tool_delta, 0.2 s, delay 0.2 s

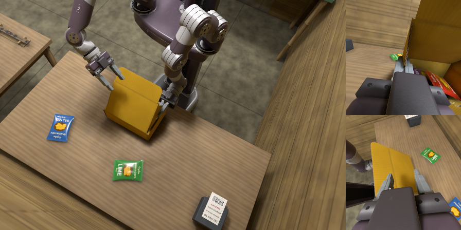R -172 811 491, 58 68 -44, -58 -3 -81, 58. L 9 988 433, -50 -7 -86, -87 2 50, 6. Base. Camera 1114, 8 91 40, 100 -8 0

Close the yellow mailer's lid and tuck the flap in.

R561477571498481481500 L500500500500501500498 B500500500
